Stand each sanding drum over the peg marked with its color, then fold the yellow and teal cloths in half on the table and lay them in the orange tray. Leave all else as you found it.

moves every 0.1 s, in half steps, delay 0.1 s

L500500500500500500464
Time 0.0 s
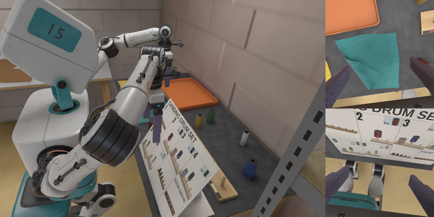C534 R495614393500600500530500405128e480560321 L506620507500600500531500405128e435576507

L499504494500502500500
L497510485501506498500
L492522468500512497500
L487534452499520494500
L484544436499526492500
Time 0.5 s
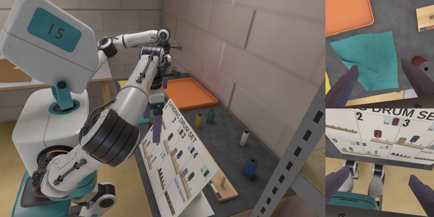C534 R495614393500600500530500405128e480560321 L505625500503600500521500402092e431577510

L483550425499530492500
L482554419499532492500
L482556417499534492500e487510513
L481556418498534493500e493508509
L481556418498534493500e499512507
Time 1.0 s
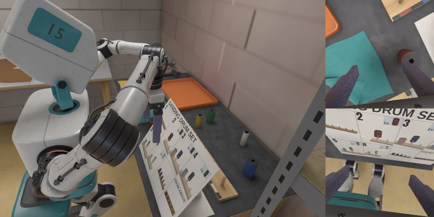C534 R495614393500600500530500405128e480560321 L500640478511599498490499400092e427580515

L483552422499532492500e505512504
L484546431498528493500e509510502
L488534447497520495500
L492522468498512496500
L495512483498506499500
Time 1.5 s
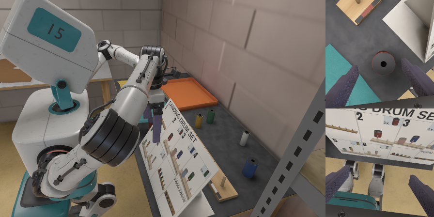C534 R495614393500600500530500405128e480560321 L496651462516599495468500405092e429583515

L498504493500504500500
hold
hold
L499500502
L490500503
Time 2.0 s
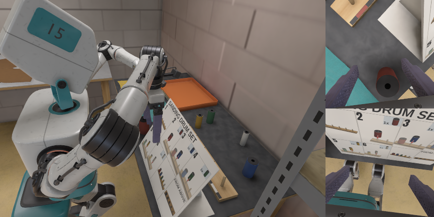C534 R495614393500600500530500405128e480560321 L495652461516599494466500406092e429583515

L476500504
L457500506
L443504508
L455522505
L476544501e490512510
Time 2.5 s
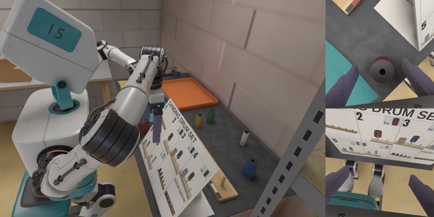C534 R495614393500600500530500405128e480560321 L484654462517598494466500406092e421585520

L496558499e505512504
L504562498
L504550498
L504530498500498500460
L501514498500500500460
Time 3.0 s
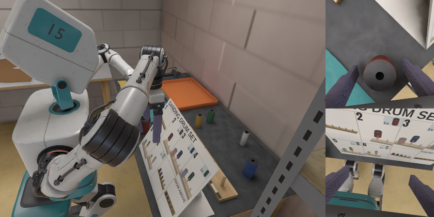C534 R495614393500600500530500405128e480560321 L485667462516599494467500406092e424589521

L500506500500500500460
L502502501500500500460
L500500500500500500476
hold
hold
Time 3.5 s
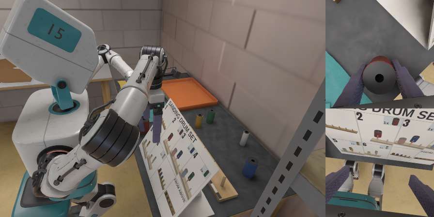C534 R495614393500600500530500405128e480560321 L485668462516599494467500406052e424590521

hold
hold
L500488500
L500474500500498500500
L502452501500494500500
L502430501500492500500e488472493
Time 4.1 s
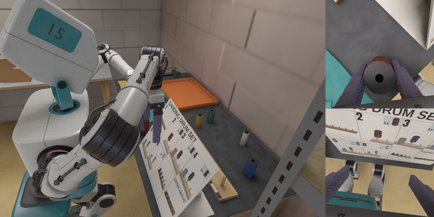C534 R495614393500600500530500405128e480560321 L484664462516599495468500405051e423588520

L504414501500492500500e487464487
L512408502500492500500e494464482
L537416504500490500500e513468477
L565432508500488500500e533472468
L585456512500488500500e547480463
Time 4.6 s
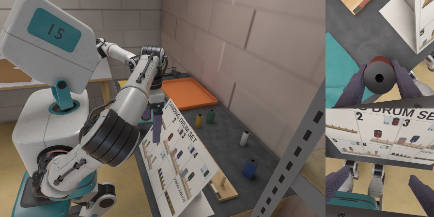C534 R495614393500600500530500405128e480560321 L491641463517599496476500403051e425579515

L594474514501490498500e557490461
L598482512501490498500e562494457
L600486506501490498500e566498450
L600492493501490498500e567502441
L599498485501490496500e571508434
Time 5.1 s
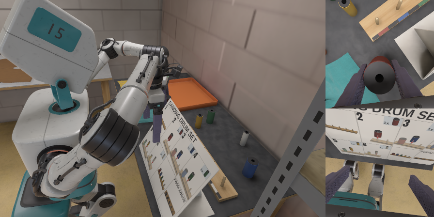C534 R495614393500600500530500405128e480560321 L517635465516599497486499401051e443577501

L597510478501490496500e570516431
L590526474501490498500e567526428
L573542479501490498500e555532441
L554552484500492497500e538532462
L535542492500496497500
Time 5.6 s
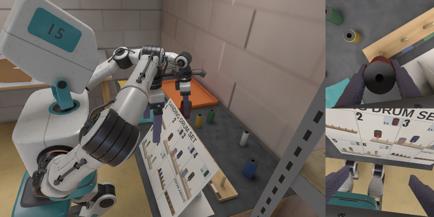C534 R495614393500600500530500405128e480560321 L541643459516599499496499400051e459585484

L518526497501498498500
L507510498501498498500
L501504498
L500500500
hold
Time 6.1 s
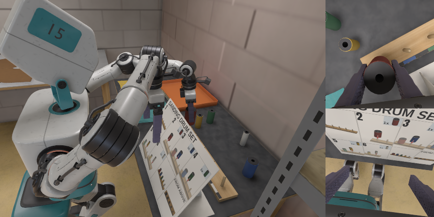C534 R495614393500600500530500405128e480560321 L544647458517598500498500400051e461587482

L499500502
L498508503
L498518503
L499528502
L499536502
L500548500
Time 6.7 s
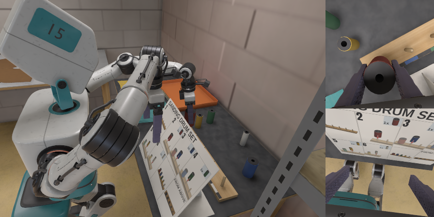C534 R495614393500600500530500405128e480560321 L543652459517598500498500400051e461589484

L500556500500500500504
L500548500
L498532499500500500522
L498514499
L500506500
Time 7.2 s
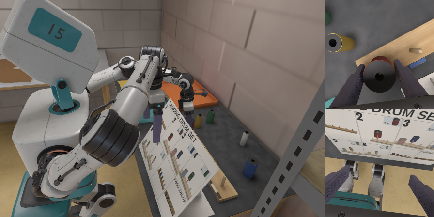C534 R495614393500600500530500405128e480560321 L543663459517599500497500400075e462593486

hold
hold
hold
R500498500 L500496500
R500488500e500488500 L500488500e500486500
R500476500e500476500 L500476500e500474500
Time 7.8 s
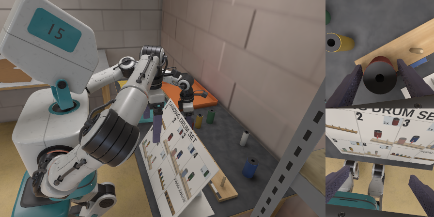C534 R495613393500600500530500405128e480559321 L543663459517599500498500400075e462592486

R500466500e500466500 L500466500e500464500
R500458500e500460500 L500458500e500460500
R500450500e499456502 L500450500e498454499
R500452500e499458502 L500452500e498456499
R500458500e500460500 L500456500e500460500
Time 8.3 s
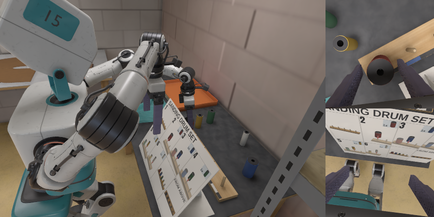C534 R495602393500600500530500405128e480548321 L543652459517598500498500400075e462581486

R500460500e500460500 L500460500e500460500
R500460500e500460500 L500460500e500460500
R500462500e500460500 L500462500e500460500
R500462500e500460500 L500462500e500460500
R500460500e500460500 L500462500e500460500
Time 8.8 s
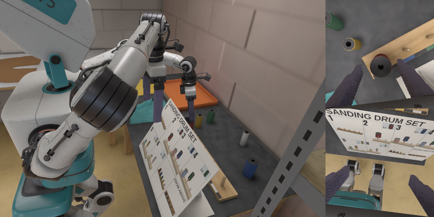C534 R495590393500600500530500405128e480536321 L543640459517599500498500400075e462569486

R500460500e500460500 L500460500e500460500
R500462500e500460500 L500460500e499460502
R500460500e500460500 L500460500e499460502
R500460500e500460500 L500460500e500460500
R500460500e500460500 L500460500e500460500
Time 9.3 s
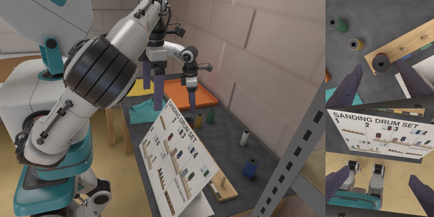C534 R495579393500600500530500405128e480525321 L543629459517599500497500400075e462558486

R500462500e500460500 L500462500e500460500
R500464500e501462498 L500464500e500462500
R500472500e502464497 L500472500e500464503
R500482500e502474497 L500484500e500476503
hold
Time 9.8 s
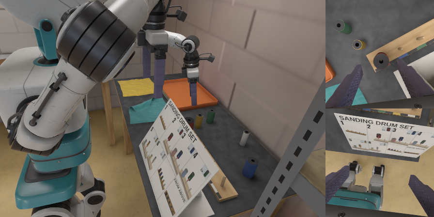C534 R495569393500600500530500405128e480515321 L543619459517598500497500400075e462548486

L500500500
hold
hold
hold
B500500498
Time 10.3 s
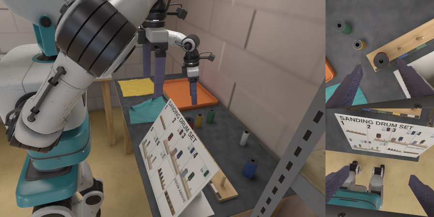C534 R495569393500600500530500405128e480515321 L543619459517599500498500400075e462548486

R500500500 B503500491
B507500479
B511500465
R502500497 L502502497 B514499453
B518499443
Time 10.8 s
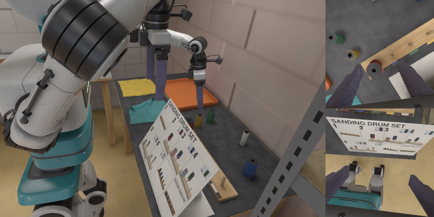C534 R499569385500600500520500402128e477515314 L554619445517598498487500401075e476548481

B520499436
L501500498 B521499431
B522498428
B522498428
B521499431
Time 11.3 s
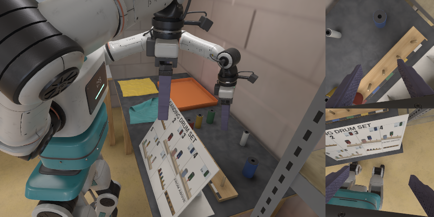C534 R505569358500600500491500400128e465515299 L575619400516599493459500409075e508548460

R500500500 B520499436
B517499444
B514499454
B511500465
L500498502 B507500477
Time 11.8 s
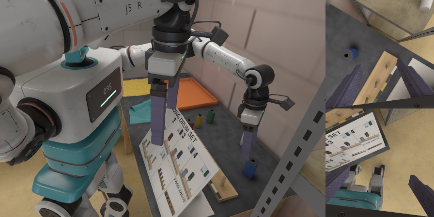C534 R505569342500600500474500404128e453515290 L581619371514599491444500417075e528548439

L502498504 B503500490
R500500504 L502498504
hold
hold
hold
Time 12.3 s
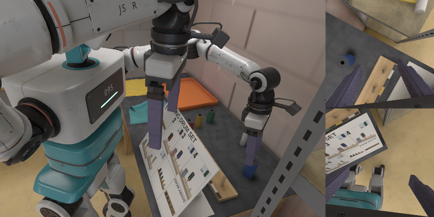C534 R505569342500600500472500404128e452515290 L582619369514599490442500418075e530548437

hold
hold
L505508506500498500509
L513518517500496498500
L524534530498492496500
